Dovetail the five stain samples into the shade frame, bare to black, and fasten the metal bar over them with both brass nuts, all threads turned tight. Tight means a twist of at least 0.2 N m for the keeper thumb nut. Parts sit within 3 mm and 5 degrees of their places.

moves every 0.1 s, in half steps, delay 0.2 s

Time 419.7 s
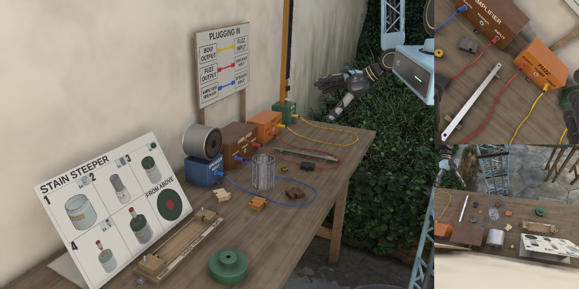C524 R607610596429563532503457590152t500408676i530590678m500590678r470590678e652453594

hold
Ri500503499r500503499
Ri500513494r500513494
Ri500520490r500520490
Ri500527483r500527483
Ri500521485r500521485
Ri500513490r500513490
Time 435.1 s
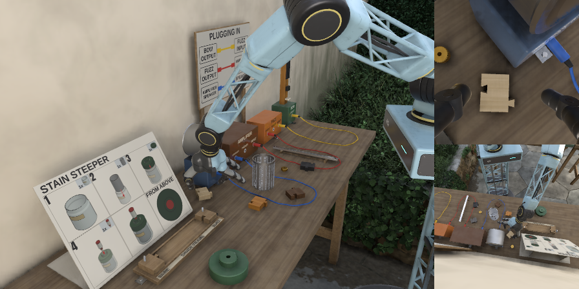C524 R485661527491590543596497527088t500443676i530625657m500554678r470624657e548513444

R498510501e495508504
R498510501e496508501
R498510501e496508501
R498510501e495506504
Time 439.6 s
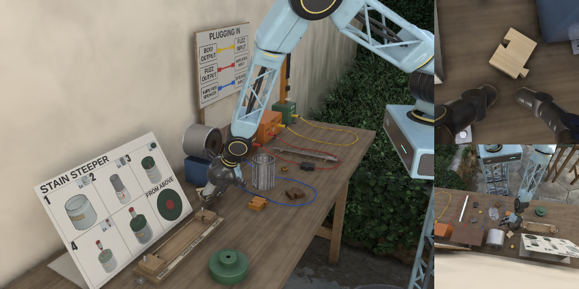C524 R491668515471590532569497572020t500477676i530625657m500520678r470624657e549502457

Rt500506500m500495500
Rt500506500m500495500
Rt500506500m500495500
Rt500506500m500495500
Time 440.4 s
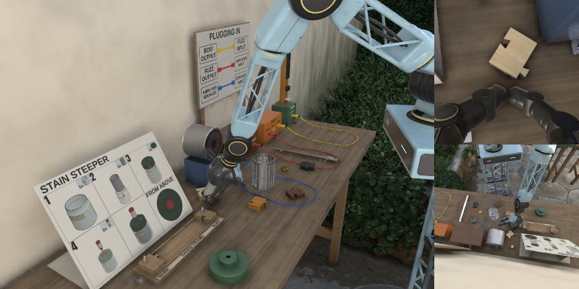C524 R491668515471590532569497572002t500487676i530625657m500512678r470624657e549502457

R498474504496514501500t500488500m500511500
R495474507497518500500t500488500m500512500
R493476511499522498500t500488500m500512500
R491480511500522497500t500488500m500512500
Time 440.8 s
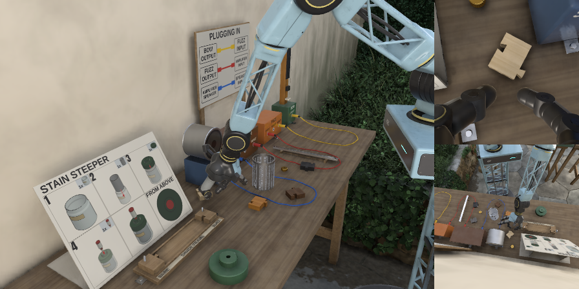C524 R491664516472590533575499567028t500473676i530625657m500525678r470624657e550499458

R490484513502522499500t500488500m500511500
R490488516503522497500t500488500m500511500
R488492517502522496500t500488500m500511500
R488494517503522497500
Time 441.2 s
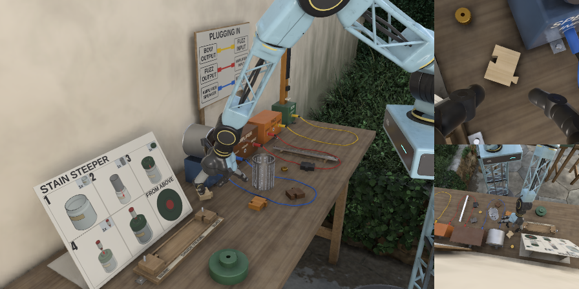C524 R489660519479591537584498554056t500460676i530625657m500539678r470624657e552500452

R487496522503522497500
R487500522503520500500
R485502523501520502500
R490506522501516502500e487522500
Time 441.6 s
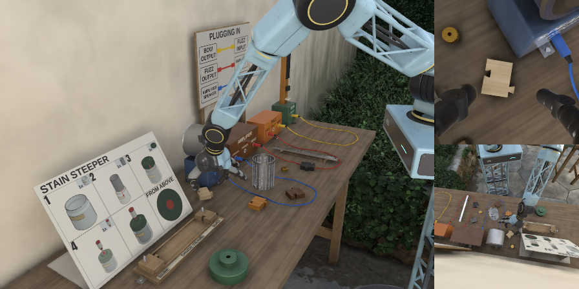C524 R487658523487590541592495539074t500450676i530625657m500548678r470624657e551505446

R490508516501510502500
R496510511500504503500
R498508504500502503500
hold
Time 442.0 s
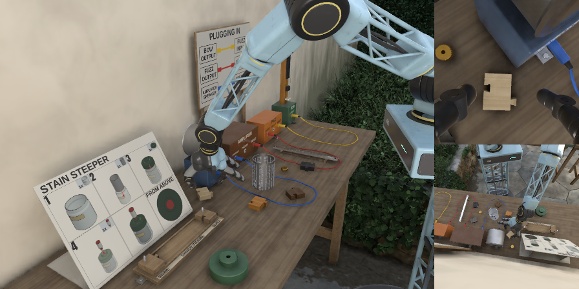C524 R485660527491590543595496530075t500450676i530625657m500548678r470624657e548510446

hold
hold
hold
R500510503
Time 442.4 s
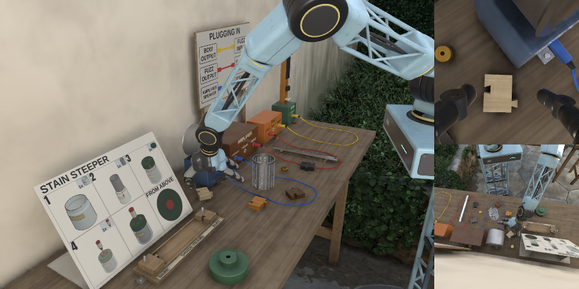C524 R484661527490590543596497529075t500450676i530625657m500548678r470624657e547511446

R500520503
R500528503
R500528500
R500524500
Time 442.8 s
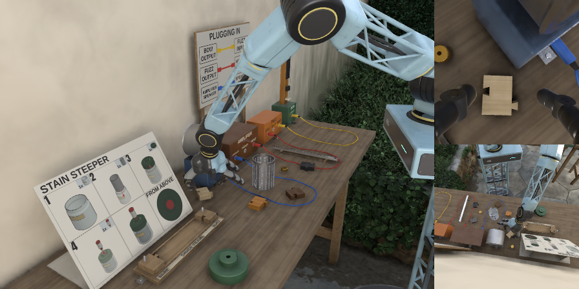C524 R484663528490590543596497529075t500450676i530625657m500548678r470624657e547513447

R500518500
hold
hold
hold
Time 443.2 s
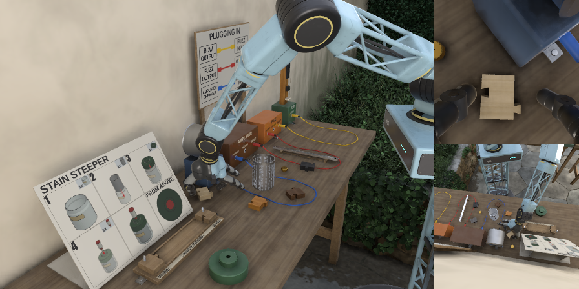C524 R484668527490590543596497529075t500450676i530625657m500548678r470624657e545517447

R501500502
hold
R501500502
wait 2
Rt500502500m500498500
Rt500505500m500495500
hold
Rt500505500m500495500
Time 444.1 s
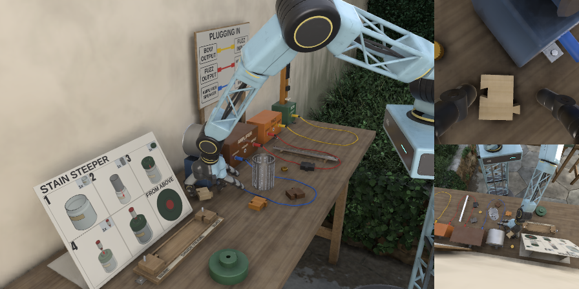C524 R484668528490590543596497529075t500450676i530625657m500548678r470624657e544517447

Rt500505500m500495500
Rt500505500m500495500
Rt500506500m500495500
Rt500506500m500495500
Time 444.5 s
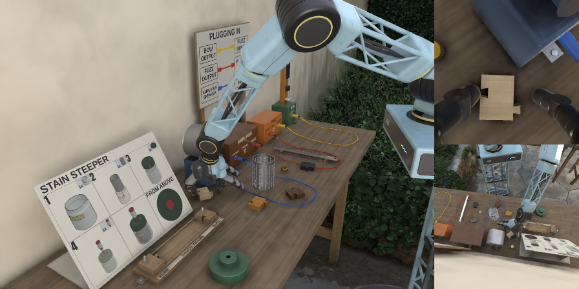C524 R484668528490590543596497529064t500455676i530625657m500542678r470624657e544517447

Rt500506500m500495500
Rt500506500m500494500
Rt500506499m500494499
Rt500507499m500494499
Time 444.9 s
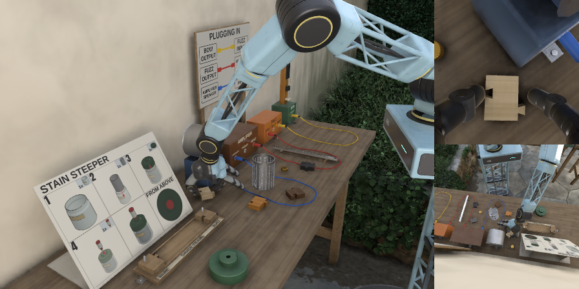C524 R484668528490590543596497529052t500461677i530625657m500536678r470624657e544517447

Rt500506500m500495500
Rt500505500m500496501
Rt500502499i500499501m500497499
Rt500507497i500495505m500489496r500495504
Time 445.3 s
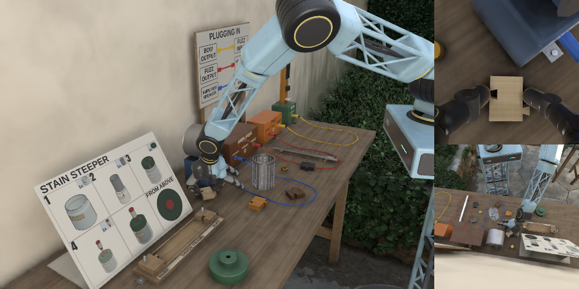C524 R484668528490590543596497529039t500468676i530625657m500530678r470624657e544517447

Rt500512496i500493506m500481493r500493506
Rt500513496i500493506m500480494r500492506
R500498500t500513496i500492506m500480494r500492506
R503488495500492497500i500492506r500492506
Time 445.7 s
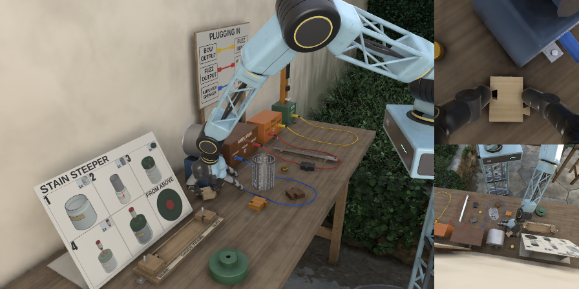C524 R484668528490590543596497529036t500469675i530620661m500529677r470619661e544517447

R510478487502480496500i500492506r500492505
R518478475499462498500i500492505r500492505
R523486465495448504500i500493504r500492505
R523492465497448505500i500495503r500492505
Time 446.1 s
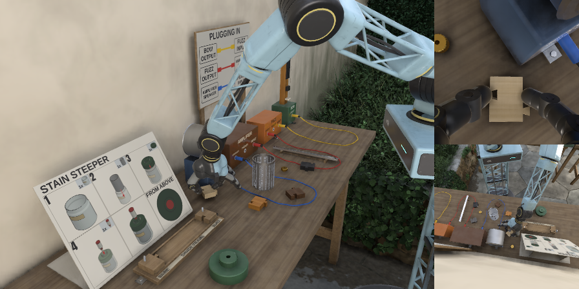C524 R486665526487590542592495539036t500469675i530611668m500528677r470609668e546513447

R521500466498456504500i500494503r500492504
R514510470501468502500i500494503r500491504
R510516481502480499500
R506514492i500495502
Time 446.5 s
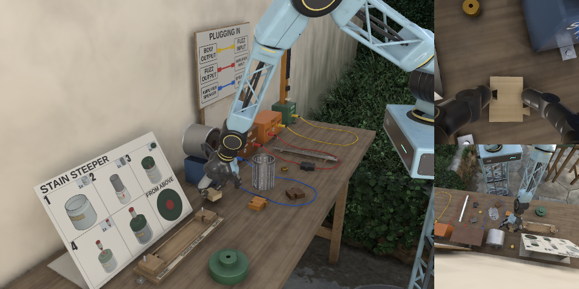C524 R490664518471590533573498568036t500469675i530602673m500528677r470600674e550500458

R503512497
R500508500500500500500i500496502
R500506500
hold
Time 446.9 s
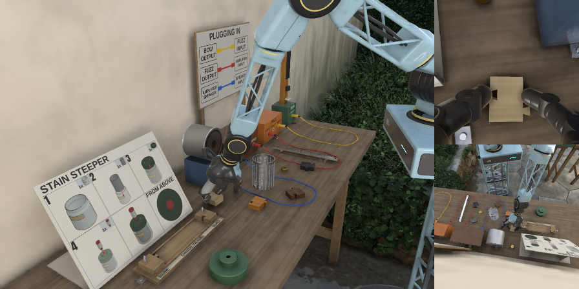C524 R491667516470590532569497572036t500469675i530597675m500528677r470595676e549501459

hold
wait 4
R499500498
hold
hold
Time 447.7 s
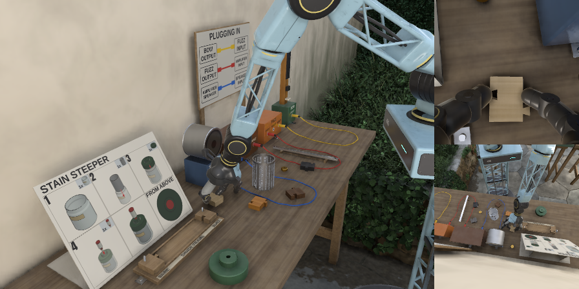C524 R491668516470590532569497573036t500469675i530595676m500528677r470595676e548502459

hold
Rt500507498m500490497
Rt500500501m500499500
Rt500499500m500501500
hold
R500496500t500499500m500501500
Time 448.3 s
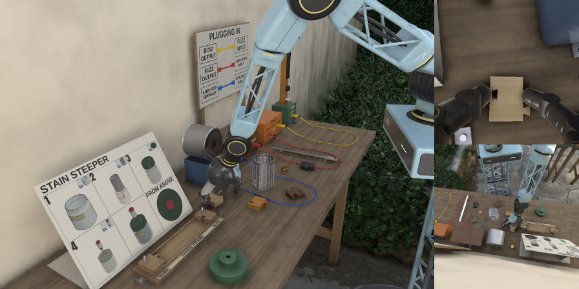C524 R490668516470590532569497573038t500468676i530595676m500530678r470595676e548502458

R500490500t500499500i500502499r500502499
R503474500502498499500t500495500i500504498m500504500r500504498
R509456498505492496500t500491500i500516491m500508500r500516492
R517434489514478488500t500489500i500517490m500511500r500520489
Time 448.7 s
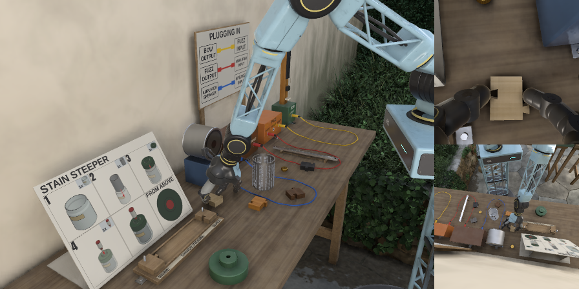C524 R490667516470590532569497573040t500467676i530596676m500531678r470596675e549501458

R526420481524464482500t500488500i500516490m500512500r500516490
R529422473529454476500t500489500i500514490m500510500r500513490
R531432474530452470500i500511491m500507500r500510492
R528442477526450468500i500508494
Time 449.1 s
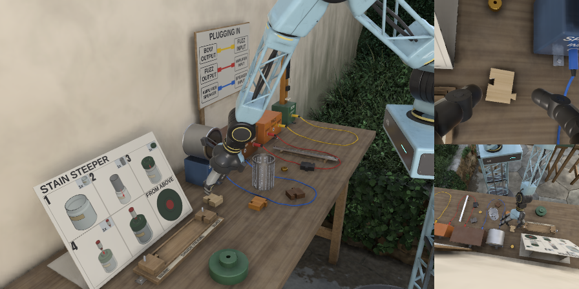C524 R495652513472588537552482583065t500455676i530614665m500543678r470615664e557493450

R525450474523448468500e546466474
R521456475519446466500r500501499
R521462475516446466500
R519466476511446467500
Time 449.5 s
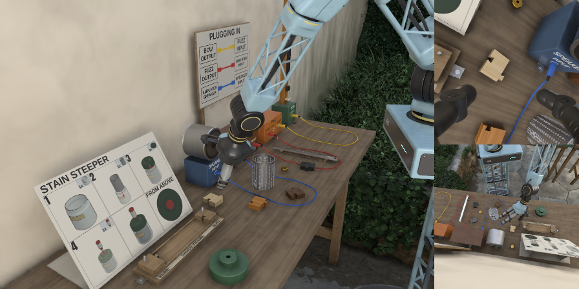C524 R500640508476588542511459591075t500450676i530624657m500548678r470624657e569486439

R518466475506446466500
R516468476504444468500
R512472477503444469500
R511474473501444470500
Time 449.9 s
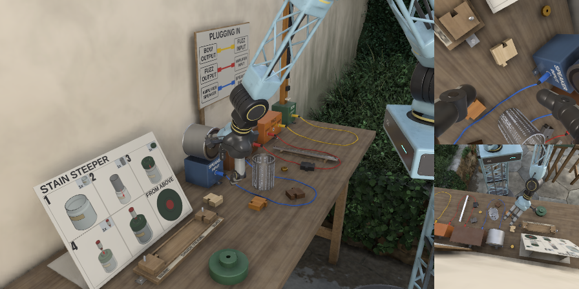C524 R504633502481590540463456582075t500450676i530624657m500548678r470624657e575476446

R508476472501444470500
R507480474500442472500
R504484471500442472500
R498494473498442473500
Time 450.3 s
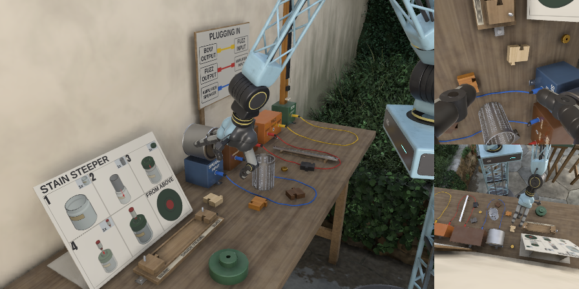C524 R507627496485593535424467556075t500450676i530624657m500548678r470624657e579467459

R489504475499442474500
R483514486498440476500
R481522495498440476500
R482526507496440477500
